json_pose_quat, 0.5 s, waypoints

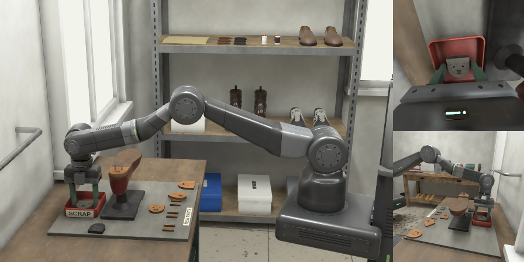R 787 212 43, 0 0 -100, -95 -31 0, 61. Camera -157 1506 817, 37 -87 -32, -92 -39 0
{"arm": {"position": [0.787, 0.212, 0.043], "rotation": [0.001, 0.808, -0.589, -0.001], "gripper": 0.061}}

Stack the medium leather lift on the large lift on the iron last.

{"arm": {"position": [0.771, 0.198, 0.200], "rotation": [0.001, 0.813, -0.582, 0.000], "gripper": 0.070}}
